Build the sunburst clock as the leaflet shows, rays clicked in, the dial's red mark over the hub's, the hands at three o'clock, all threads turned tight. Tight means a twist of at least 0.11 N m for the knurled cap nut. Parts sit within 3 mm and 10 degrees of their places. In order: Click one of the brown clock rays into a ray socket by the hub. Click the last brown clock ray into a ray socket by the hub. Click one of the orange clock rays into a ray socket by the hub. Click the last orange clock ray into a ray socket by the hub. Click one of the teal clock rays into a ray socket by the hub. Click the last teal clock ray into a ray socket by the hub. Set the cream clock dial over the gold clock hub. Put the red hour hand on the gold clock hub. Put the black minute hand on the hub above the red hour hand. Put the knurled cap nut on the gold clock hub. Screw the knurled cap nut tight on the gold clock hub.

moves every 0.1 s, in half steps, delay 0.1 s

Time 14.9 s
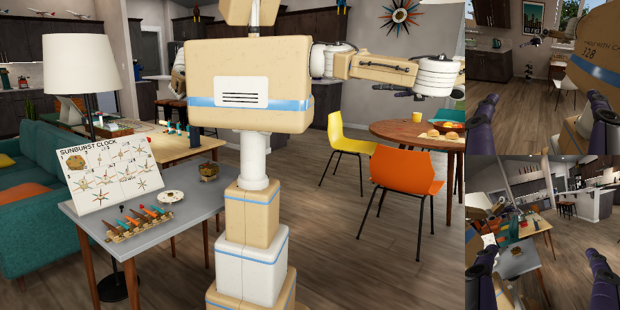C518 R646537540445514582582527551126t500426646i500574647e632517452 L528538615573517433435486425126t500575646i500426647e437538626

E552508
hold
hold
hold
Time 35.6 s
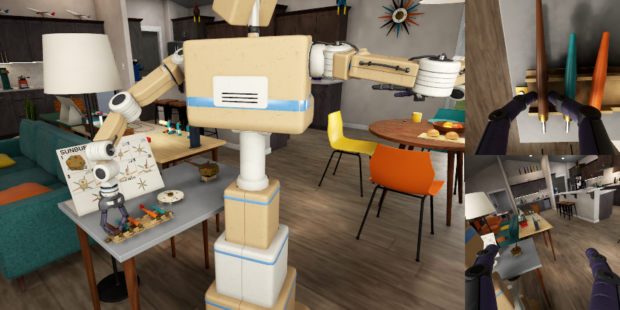C518 R646537540445514582582526551126t500426646i500574647e632517453 L390653498500600500568500573011t500515646i500487647e400546537

Lt500466479i500546465
Lt500462473i500550456
L500494503t500463474
L500482503i500551456
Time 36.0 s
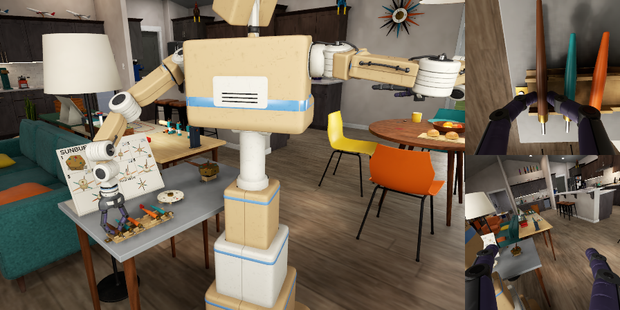C518 R646537540445514582582526551126t500426646i500574647e632517453 L390653498500600500568500573008t500512645i500487646e400545537

L509468512t500464476
L526456531
L548456556
L569466577
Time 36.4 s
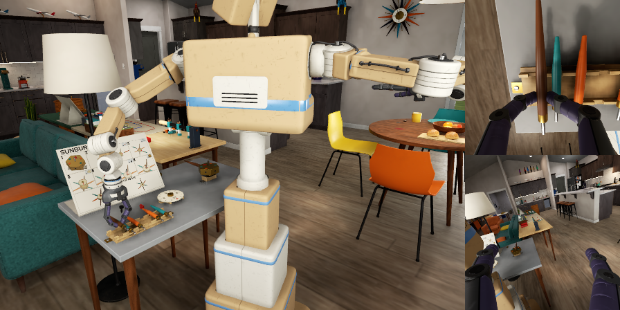C518 R646537540445514582582526551126t500426646i500574647e632517453 L396645504499600500568501573008t500512645i500487646e394541547

L583478591
L588486598501500498500
L590492596502496497500
L590496596502490497500
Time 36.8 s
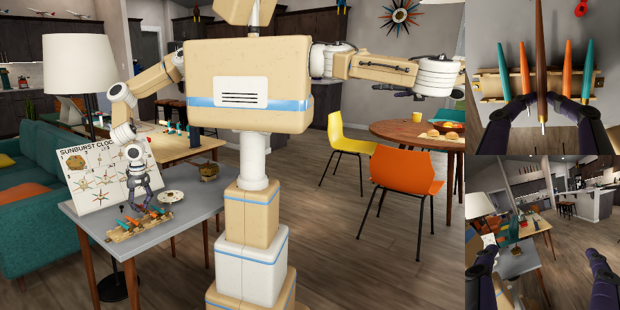C518 R646537540445514582582526551126t500426646i500574647e632517452 L417641527499600500567500574008t500512645i500487646e391539561

L582496590505476494500
L575498582506452489500
L561498568507436488500
L554498561507428485500
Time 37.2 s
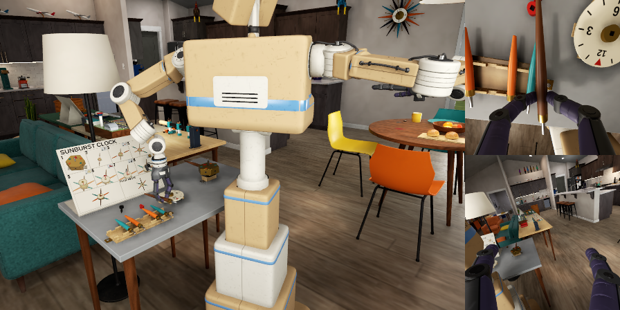C518 R646537540445514582582527551126t500426646i500574647e632517452 L432641544505600506535493594008t500512645i500487646e391539567

L548498553506426482500
L546498552505426481500
L547498550503426480500
L544500550503428480500e508516503
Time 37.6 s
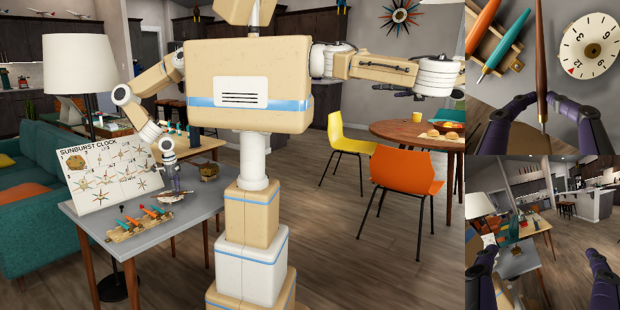C518 R646537540445514582582526551126t500426646i500574647e632517452 L442641554513598513485489598008t500512645i500487646e392541567

L544500550500428477500
L546498552500428474500
L546498552498428473500
L544498550495430473500
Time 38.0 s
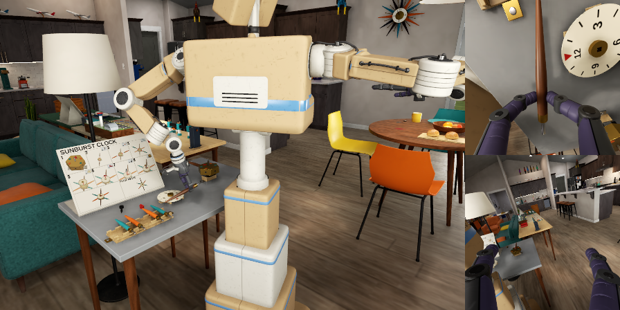C518 R646537540445514582582527551126t500426646i500574647e632517452 L454641566522595523430499571008t500512645i500487646e394545567

L544498550492430471500
L544498550492430468500
L544498550492432468500
L546498552490432467500
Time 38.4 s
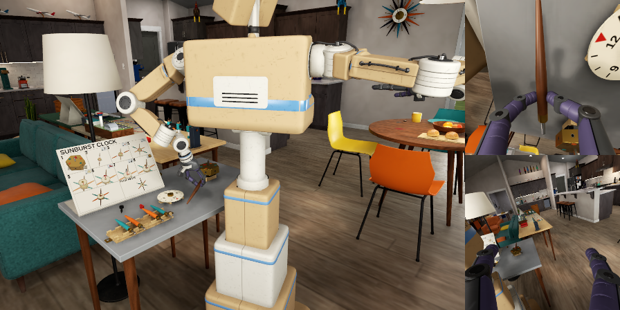C518 R646537540445514582582527551126t500426646i500574647e632517452 L464641578529590531406521527008t500512645i500487646e396548567

L546500552489432463500
L546500552487434462500
L544498550486436463500
L545498553484436459500
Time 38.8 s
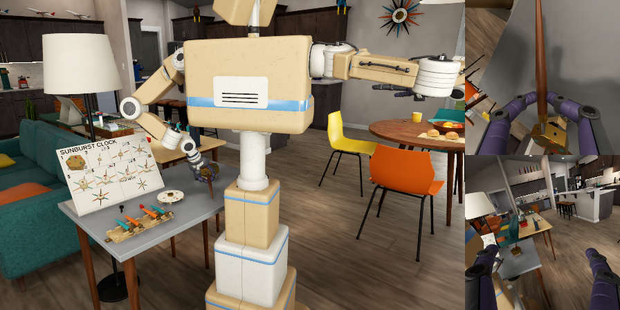C518 R646537540445514582582527551126t500426646i500574647e632517452 L473641587536585538412544483008t500512645i500487646e400553567

L548500558484440459500
L556502567484444462500e529530515
L556506575486456469500
L550510575490474480500
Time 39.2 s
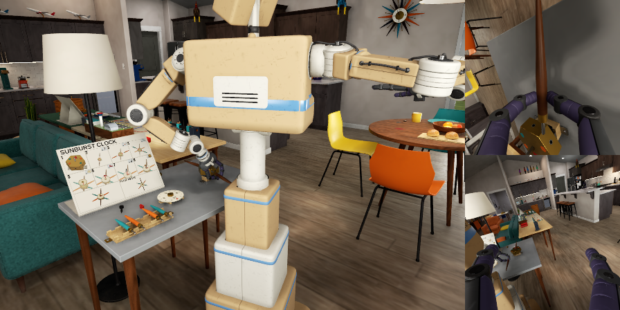C518 R646537540445514582582527551126t500426646i500574647e632517452 L485641602542579545441561447008t500512645i500487646e406559569

L534512563495490491500
L513514541
L498512522500500500500
L495504509
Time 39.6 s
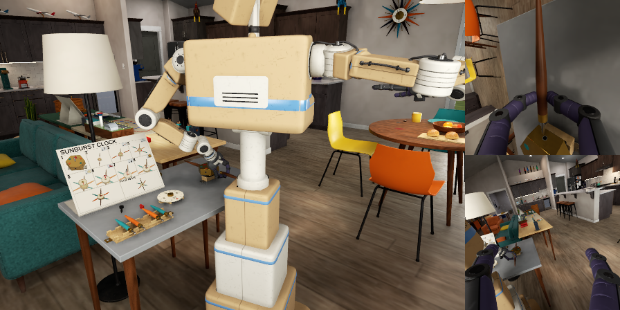C518 R646537540445514582582527551126t500426646i500574647e632517452 L490645612542579545446562443008t500512645i500487646e410562574

Lt500465477i500551455
hold
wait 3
L497500498
L498500496
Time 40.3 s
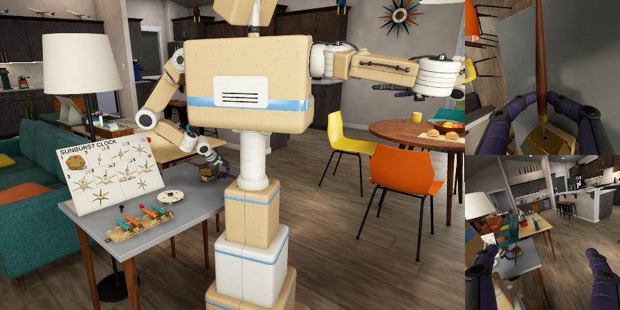C518 R646537540445514582582527551126t500426646i500574647e632517452 L490645612542579545446562443008t500512645i500487646e410562574

hold
L498498499
hold
L497498500
L494498501498498499500
L492496501
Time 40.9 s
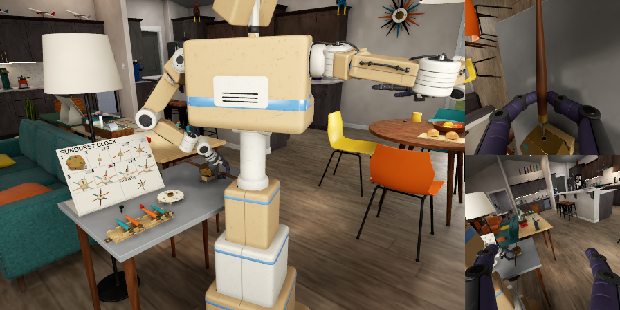C518 R646537540445514582582527551126t500426646i500574647e632517452 L490645612542579545447562442008t500512645i500487646e410562574

L491496505
L487498510
L484500513
L484498513
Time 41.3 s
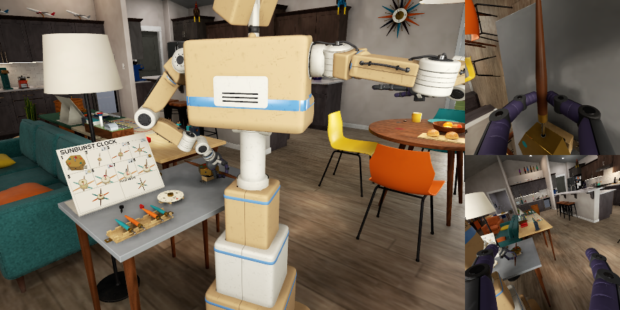C518 R646537540445514582582527551126t500426646i500574647e632517452 L487645613542579545447562442008t500512645i500487646e408561575

L483498515
L483498515
L482498514
L482498514499500502500
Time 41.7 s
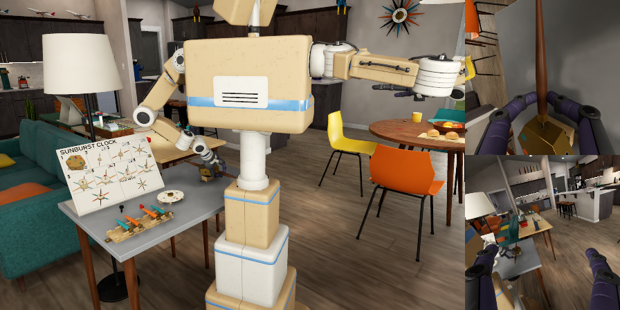C518 R646537540445514582582527551126t500426646i500574647e632517452 L485644616543579545447562442008t500512645i500487646e406558577

L483498515
L484500513
L486498512
L484498513
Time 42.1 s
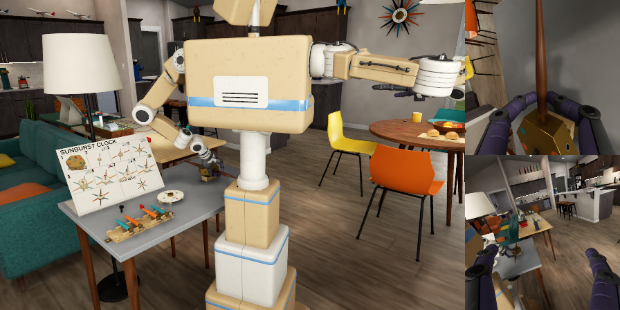C518 R646537540445514582582527551126t500426646i500574647e632517452 L482645618542579544446561442008t500512645i500487646e405557579

L484498513
L483498512
Li500551454
hold
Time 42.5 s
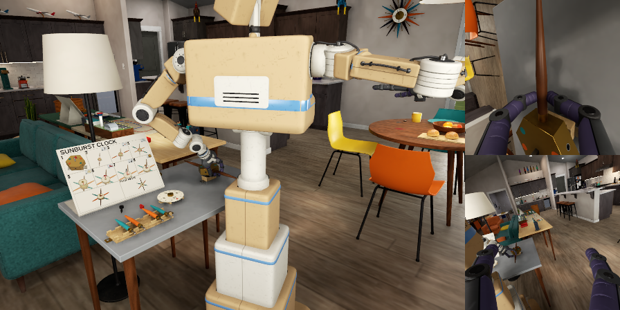C518 R646537540445514582582527551126t500426646i500574647e632517452 L482645618543579543446561442008t500512645i500487646e405557579

L488498509t500464475i500551456
L494498501
L498498499
L501498496
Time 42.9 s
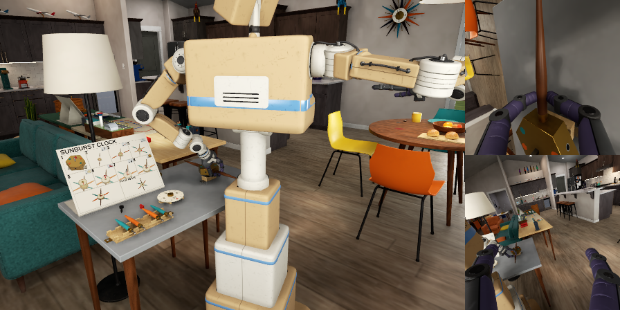C518 R646537540445514582582527551126t500426646i500574647e632517452 L482645618542579544447561442008t500512645i500487646e406557578

hold
hold
Lt500478488i500534480
Lt500498499i500504499
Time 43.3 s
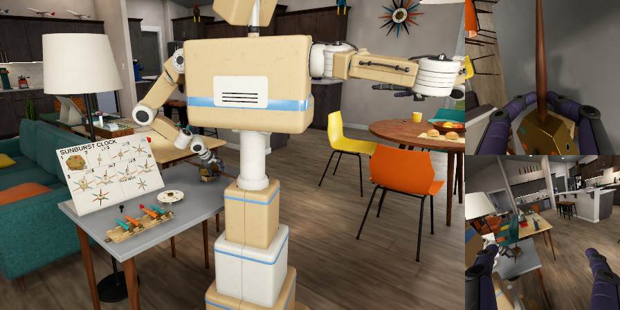C518 R646537540445514582582527551126t500426646i500574647e632517453 L482645618542579544446561442010t500513645i500486647e406558578

L498498499t500502500i500498500
L498498499t500504500i500497500
Lt500504500i500497500
L500496497
L495490493t500500499
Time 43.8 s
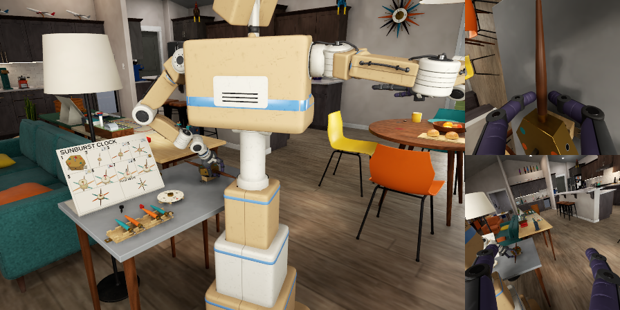C518 R646537540445514582582527551126t500426646i500574647e632517452 L482644618542579544446561441018t500517645i500483647e406557578

L487480484t500501500i500498499
L472472468t500502501
L457468448
L440470427500500500500t500502501i500499500
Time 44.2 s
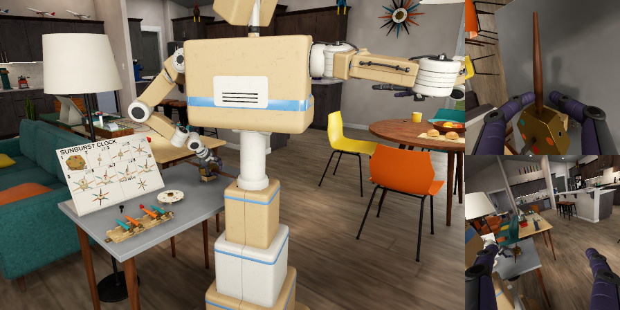C518 R646537540445514582582527551126t500426646i500574647e632517452 L477639611542580544446561441021t500519645i500481646e400552576

L431478413498500503500
L428486405489500511500
L427492402480500520500
L429498406475500526500e480464502
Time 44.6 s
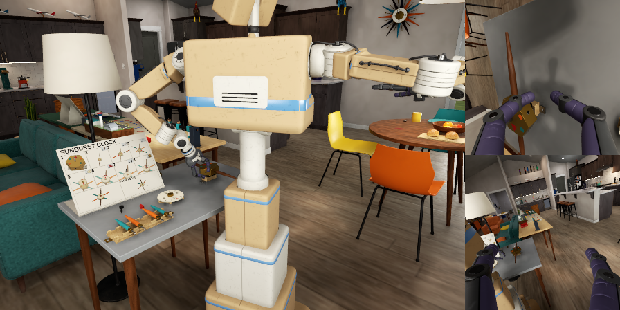C518 R646537540445514582582527551126t500426646i500574647e632517452 L462636591535586537442551437022t500520646i500481646e393541571

L431500407469500529500
L432500405467500532500
L432500405467500532500
L432500408468500531500
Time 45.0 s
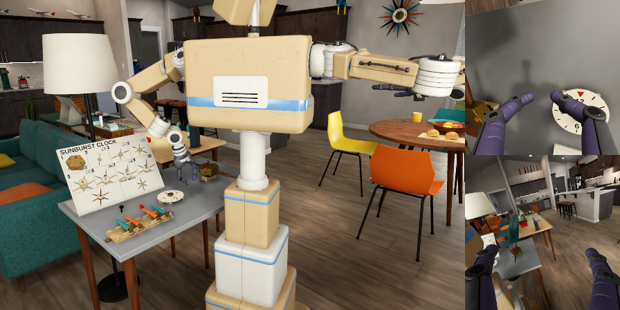C518 R646537540445514582582527551126t500426646i500574647e632517452 L445637567512599512433517428022t500520646i500481646e390536572

L431500407468500531500
L432500405465502531500
L434500410466502530500
L429500406472500526500
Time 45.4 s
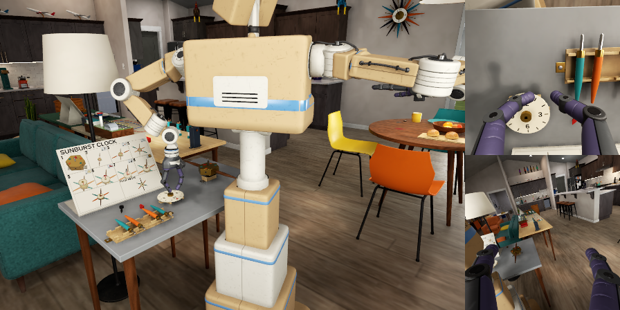C518 R646537540445514582582527551126t500426646i500574647e632517452 L431637548492599491432488428022t500520646i500481646e389534573

L429502403477500523500
L428502400484500513500
L432502403493500505500
L439504416
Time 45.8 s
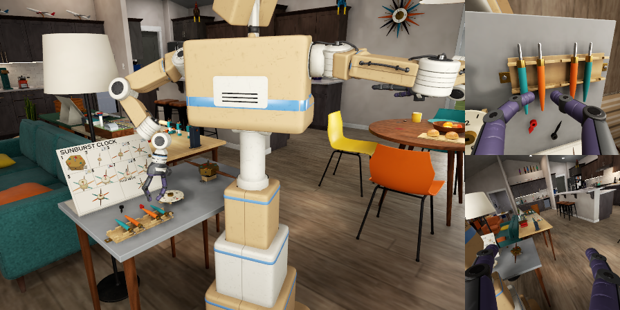C518 R646537540445514582582526551126t500426646i500574647e632517452 L414638524481596480434472430022t500520646i500481646e389534567

L448506431
L465508457
L479508475
L492504491
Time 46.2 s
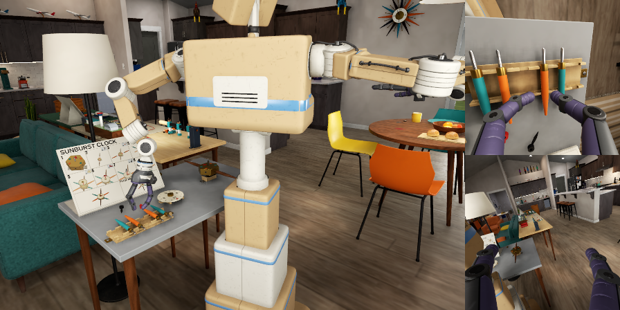C518 R646537540445514582582526551126t500426646i500574647e632517452 L407640516481596480434473430022t500520646i500481646e389534561

hold
hold
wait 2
L499500504
hold
